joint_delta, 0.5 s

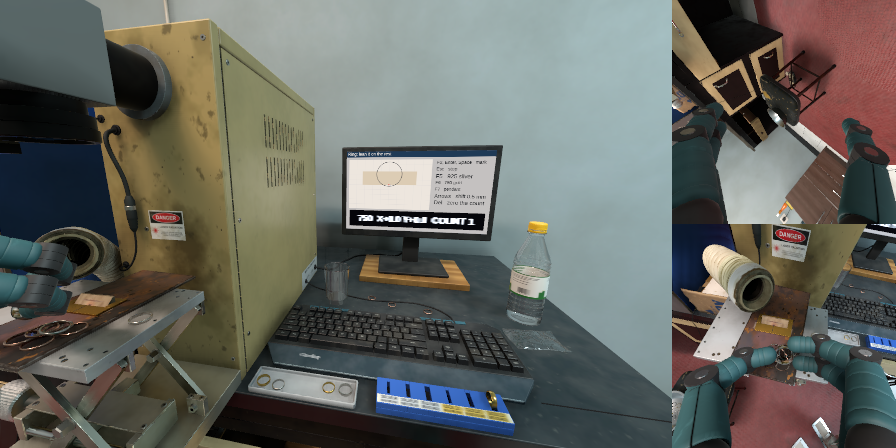R joints 120 9 -101 86 73 -100 -139, 485 32 971, 60 -51 -62, -56 -82 12, 13, tips 0 -16 130, 12 12 129, -12 16 131. L joints -48 15 -4 98 -25 20 -2, 94 322 613, 82 -8 -57, -41 60 -68, 126, tips 0 75 145, 12 -74 147, -12 -74 147. Torso joints 469. Base. Head -36 12. Camera 183 -54 1073, 79 -58 -21, -59 -81 0

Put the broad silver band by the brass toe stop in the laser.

R469483463364497530305487t500503498i500501500m500494497 L500500500500500501500500 B500500500
